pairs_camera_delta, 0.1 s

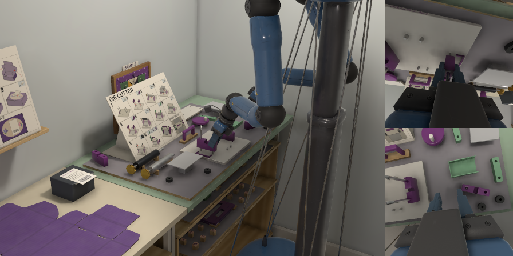R 257 -79 2411, -44 69 57, 51 -33 79, 38. L 89 63 2194, -37 75 55, -52 33 -79, 21. Base. Camera 1001, 1 -92 -39

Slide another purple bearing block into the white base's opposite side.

R: position x=+0 y=+0 z=+0 | L: position x=+0 y=+13 z=+6 rotation rx=+0.0 ry=+0.0 rz=+0.0 grip=+17 | base forward=+0 left=+0 turn_left=+0.0
